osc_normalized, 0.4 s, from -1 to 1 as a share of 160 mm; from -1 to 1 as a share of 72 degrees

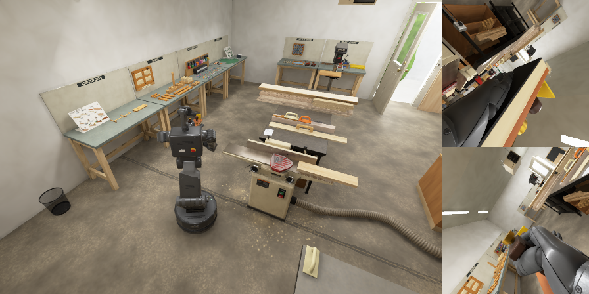R 496 32 1161, 88 44 16, 44 -90 7, 0, tips 16 48 116, 21 53 124, 5 35 119, -11 42 118, -28 54 109. L 582 -48 1098, 19 -42 88, -36 81 47, 28, tips 49 -106 74, 27 -143 97, 4 -153 102, -18 -145 98, -40 -122 85. Base. Camera -1570 -258 2289, 80 -3 -59, -4 -100 -1

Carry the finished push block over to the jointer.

[0.000, 0.001, 0.000, 0.000, 0.000, 0.000, 1.00, 0.000, 0.000, 0.000, 0.000, 0.000, 0.000, 0.000, 0.000, 0.000, 0.000, 0.000, 0.000, 0.000, 0.000, 0.000, 0.000, 0.001, 0.000, 0.000, 0.000, 0.000, 0.42, 0.000, 0.000, 0.000, 0.000, 0.000, 0.000, 0.000, 0.000, 0.000, 0.000, 0.000, 0.000, 0.000, 0.000, 0.000, -0.047, -0.095, 0.000]
